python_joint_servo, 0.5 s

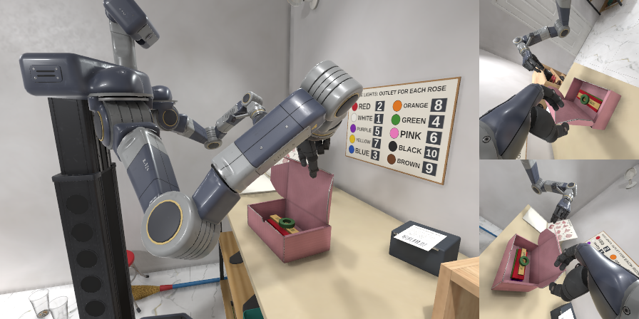R joints 55 64 -39 81 102 -99 -63, 496 -255 278, 24 29 -93, 10 94 32, 33, tips 15 23 125, 23 71 125, 6 71 126, -10 40 66, -22 39 59. L joints 44 70 -58 97 98 -80 -57, 479 83 262, 32 -20 -92, 16 97 -16, 33, tips 15 -23 124, 23 -71 125, 7 -71 125, -10 -40 66, -21 -39 60. Torso joints 565. Base. Camera 275 -779 414, 11 97 -21, 99 -11 -2
right.servo_j([0.957, 1.119, -0.688, 1.420, 1.773, -1.732, -1.104])
right.gripper.move(0.033)
right.move_thumb(0.015, 0.023, 0.125)
right.move_index(0.023, 0.071, 0.125)
right.move_middle(0.006, 0.071, 0.126)
right.move_ring(-0.010, 0.040, 0.066)
right.move_little(-0.022, 0.039, 0.059)
left.servo_j([0.766, 1.224, -1.008, 1.699, 1.711, -1.393, -0.994])
left.gripper.move(0.033)
left.move_thumb(0.015, -0.023, 0.124)
left.move_index(0.023, -0.071, 0.125)
left.move_middle(0.007, -0.071, 0.125)
left.move_ring(-0.010, -0.040, 0.066)
left.move_little(-0.021, -0.039, 0.060)
torso.move(0.565)
base.move(0.000, 0.000, 0.000)

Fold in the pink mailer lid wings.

right.servo_j([0.721, 1.365, -0.860, 0.917, 1.932, -1.922, -1.750])
right.move_index(0.023, 0.071, 0.126)
right.move_little(-0.021, 0.039, 0.060)
left.servo_j([0.769, 1.215, -1.010, 1.719, 1.708, -1.389, -0.984])
left.move_index(0.023, -0.070, 0.125)
left.move_little(-0.021, -0.040, 0.060)
torso.move(0.566)
